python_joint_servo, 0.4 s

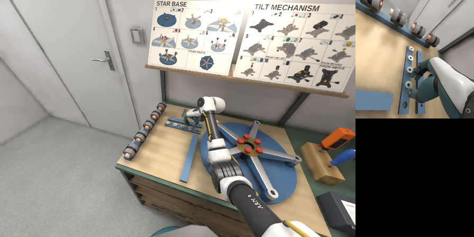R joints 49 10 76 34 -88 -39, 647 -233 63, 2 1 -100, 75 66 3, 27, tips 15 26 124, 24 68 125, 6 68 125, -10 40 66, -21 39 59. Torso joints 246. Base. Head -13 35. Camera 139 -23 608, 72 -18 -67, -22 -98 3
arm.servo_j([0.849, 0.176, 1.324, 0.594, -1.536, -0.673])
arm.gripper.move(0.027)
arm.move_thumb(0.015, 0.026, 0.124)
arm.move_index(0.024, 0.068, 0.125)
arm.move_middle(0.006, 0.068, 0.125)
arm.move_ring(-0.010, 0.040, 0.066)
arm.move_little(-0.021, 0.039, 0.059)
torso.move(0.246)
base.move(0.000, 0.000, 0.000)
head.move(-0.222, 0.614)

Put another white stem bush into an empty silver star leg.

arm.servo_j([0.828, 0.179, 1.291, 0.608, -1.487, -0.697])
arm.move_index(0.024, 0.067, 0.125)
arm.move_ring(-0.010, 0.040, 0.065)
arm.move_little(-0.022, 0.039, 0.059)
